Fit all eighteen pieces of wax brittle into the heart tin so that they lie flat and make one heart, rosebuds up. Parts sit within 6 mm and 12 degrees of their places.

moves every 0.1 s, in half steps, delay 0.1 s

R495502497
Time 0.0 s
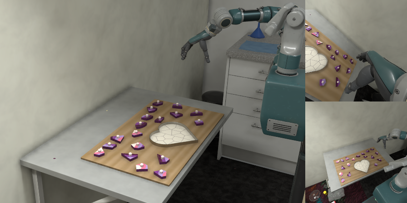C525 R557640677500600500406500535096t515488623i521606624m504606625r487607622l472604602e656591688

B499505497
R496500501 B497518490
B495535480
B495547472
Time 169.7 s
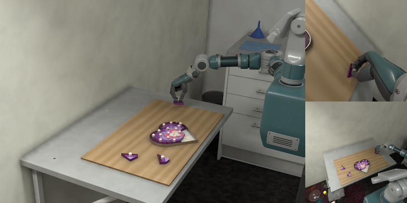C525 R542699697500600501401500511005t515537625i524556626m506557626r490541557l478541552e641644683

R505500412498422499500
R504504410499420498500e525494499
R503504412499420498500e513494499
R503502412498420499500e506498500
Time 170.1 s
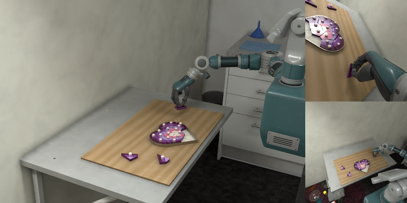C525 R544699679501600501410501457005t515537625i524556626m506557626r490543556l478542551e639644683

R504504410498420499500e500502500
R504504410498420499500e494498500
R504504410498422499500
R505502412498422499500
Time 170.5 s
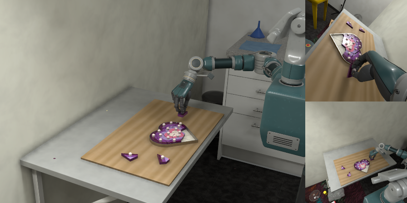C525 R545699661500600501446501416005t515537625i524556626m506557626r490543556l478542551e631646683

R506502410499420498500
R505504414501422498500
R502508424501432498500
R500512438498444499500e476494496
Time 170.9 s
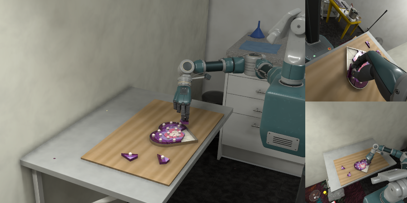C525 R547699645500600501491501400005t515537625i524556626m506557626r490543556l478542551e621648681

R499522458498462499500e496498499
R498528477500480500500e506498502
R498524491500492500500e521500506
R497512497
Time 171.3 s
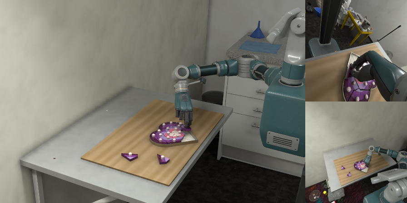C525 R548703637500600501516501401005t515537625i524556626m506557626r490543556l478542551e613650679

hold
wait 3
R496506501
R496510501
R496512501
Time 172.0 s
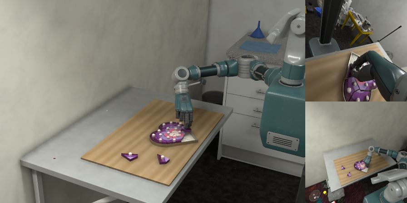C525 R548704637500600501515501401005t515537625i524556626m506557626r490543556l478542551e613650679

R496514501
R495514503
R495514503
R493514502
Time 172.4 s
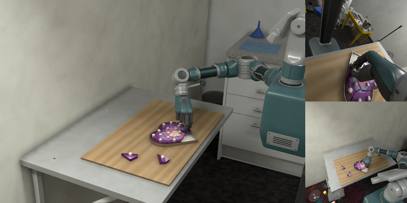C525 R548706637500600501516501401005t515537625i524556626m506557626r490543556l478542551e613651679

hold
Rt502510497i499495498
R496504501
hold
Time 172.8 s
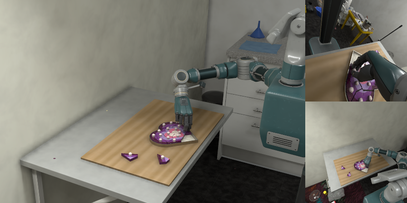C525 R547707637500600501516501401005t516537625i524556626m506557626r490543556l478542551e613651679

hold
R496504501t501505498i499498499m500497499
R496506501t499500500i499500500m500499500
Rt500499500i500501500m500501500
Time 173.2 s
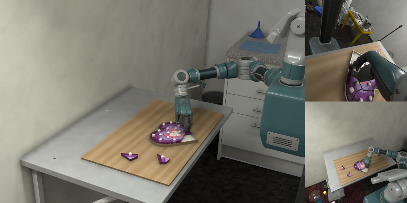C525 R547707637500600501516501401006t516536625i524556625m506557626r490543556l478542551e613652679

R495506503t500498500i500501500m500502500
R495506503t500498500i500502500m500503500
R496502501t500497500i500503500m500503500
R496494501t500493500i500507500m500507500r500498504l500498503
R494486500t499493500r500499504l500499503
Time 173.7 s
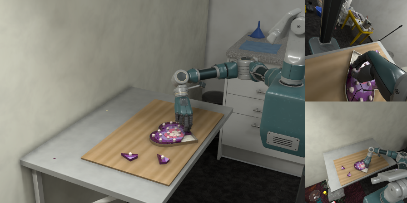C525 R547707637500600501515501401010t516534625i524559626m506560626r490543556l478542551e613652679

R491478494t499496500i500504500m500503500r500498507l500499503
R488474484t499500500i500501500l501498504
R479478461500502500500t500501500m500499500r500500503
R467486437500504500500t500504500i500497500m500496500r500500504l501499505
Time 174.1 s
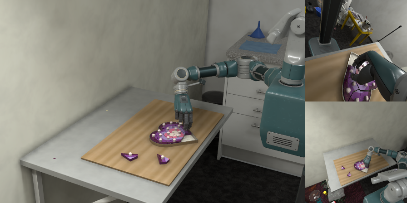C525 R547703636500600501515501401022t515528625i524565626m506565626r490541563l478540555e612650679

R452496408500504500500t500505499i499497499m500497499r500500502l500500503e466490489
R441500389500506500500t500502500i500497500m500498500r500499502e446490479
R438502378500506500500i500499500m500499500e439490473
R438502376500506500500e435494466
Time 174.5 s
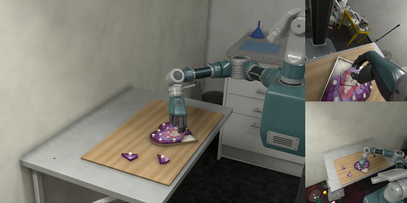C525 R537701616500600501512501401015t515532624i524562625m506562625r490540566l478539559e596650672

R440502376500506500500e432494459
R440506378500506500500e429494450
R446514392e440494453
R454520411500504500500e453498458
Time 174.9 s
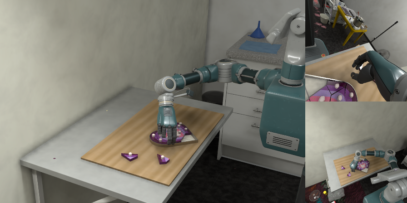C525 R527701594500600501508501400015t515532625i524562625m506562625r490540566l478539559e583651663

R468522442e474500474
R480518466e492496492
R489512487
hold
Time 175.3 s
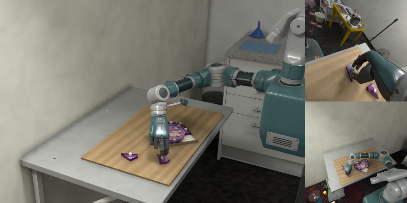C525 R521704580501600501507501400015t515532625i524562625m506561625r490540566l478539559e574653654

hold
hold
hold
R494512498498502501500
R494522498
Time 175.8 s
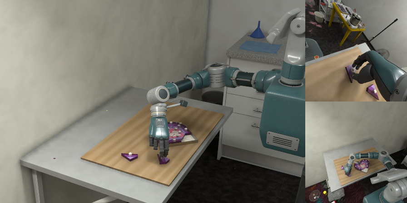C525 R520705579500600501506501400015t515532625i524562625m506561625r490540566l478539559e574653654

R494524500
R494520500
R494516498
Rt500503500i500497500m500497500
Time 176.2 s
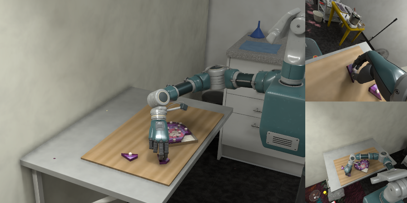C525 R520708579500600500506500400015t515532625i524561625m506561625r490540566l478539559e575655654

Rt500505500i500495500m500495500
Rt500506500i500495500m500494500
R496510499t500507500i500499500m500499500
R496510501t500507499m500500499
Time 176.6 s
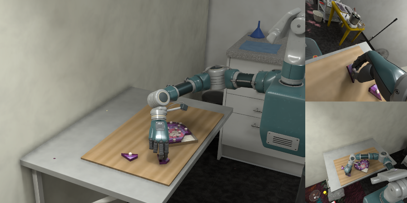C525 R520708579499600500506500400008t515535625i524558626m506558626r490540566l478539559e575655654

Rt500508499
Rt500505499i499495499m500495499
Rt501507498i498492498m499492498r500500498l501500498
Rt501508496m499492497r500500497
Rt501509497r500500497l501501497
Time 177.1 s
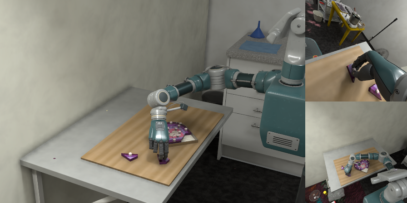C525 R520708579499600500506500400005t515537625i524558626m506557626r490540565l479539558e575655654

R496508501t501510497i499494498m500495498r500500497
Ri499495498m500496498r500500497l501500498
R496504501i499494498r500500497l500500498
R496496501
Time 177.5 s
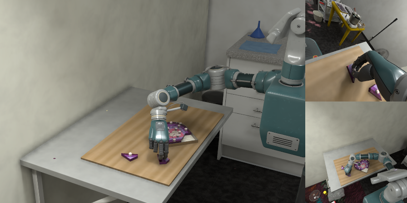C525 R520708579500600500506500400005t515537625i524558626m506556626r490540561l479540555e575655654

R496486501r500500497l500500498
R496472501498504499500
R499464504500510500500r500501497l500501498
R503466513500524500500e531456539
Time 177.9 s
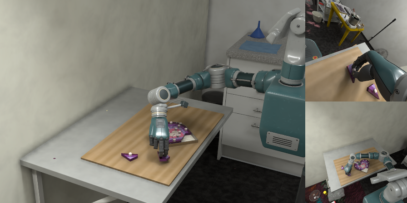C525 R521703580500600500503500400005t515537625i524557626m506556625r491540558l479540553e576653656

R509474521501540498500
R516488531501558498500r499501499l500501499
R521496539501572498500
R524500542500578500500
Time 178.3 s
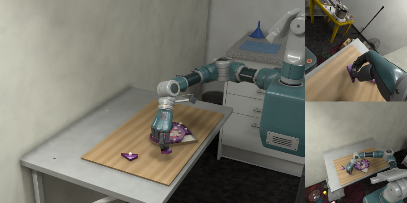C525 R524699585500600500472500404005t515537625i524557626m506556625r490541557l478541552e582648662

R524502542500580500500r500502499
R524504540500580500500
R524504542501580498500
R524502542501580498500
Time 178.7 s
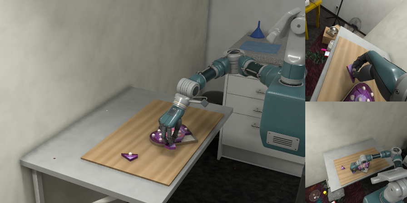C525 R531699594500600500421500438005t515537625i524557626m506556625r490543556l478542551e597641673

R522502543501582498500e540494521
R522502541500582500500
R522502541500582500500
R522502541501582498500
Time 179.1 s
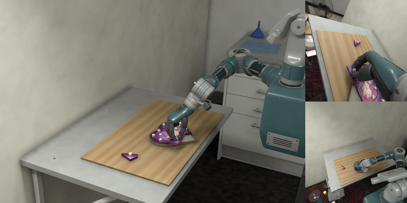C525 R537699603499600500400499490005t515537625i524557626m506556625r490543556l478542551e602643676

R523504544501582498500
R524504542502580499500e487502494
R524504542502580499500e480500490
R524504542501582498500e475502485
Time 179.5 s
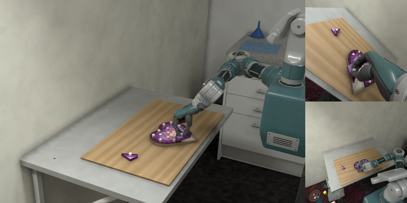C525 R542698611499600500411499545005t515537625i524557626m506556625r490543556l478542551e600645675

R524506542501582496500e473500486
R524506540501582496500e467472485
R524506540503580497500
R521506537503570497500
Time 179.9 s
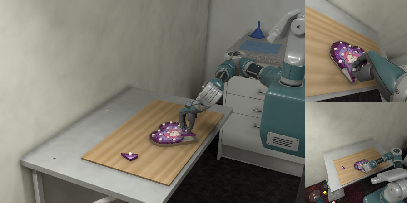C525 R548699620498600500449499586005t515537625i524557626m506556625r490543556l478542551e595643672

R517512529501558496500
R509522519501540498500
R504528509501524498500
R501524504
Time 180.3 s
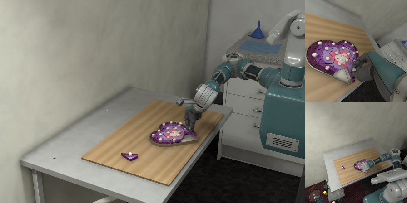C525 R551701624499600501476499597005t515537625i524557626m506556625r490543556l478542551e594646671

R498514501501504498500
hold
Rt500510497m500497499
hold
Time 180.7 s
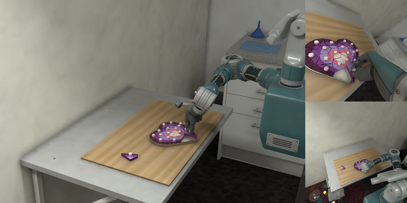C525 R551703625500600501479499598005t515537625i524557626m506556625r490543556l478542551e594648671

hold
hold
hold
R497504497
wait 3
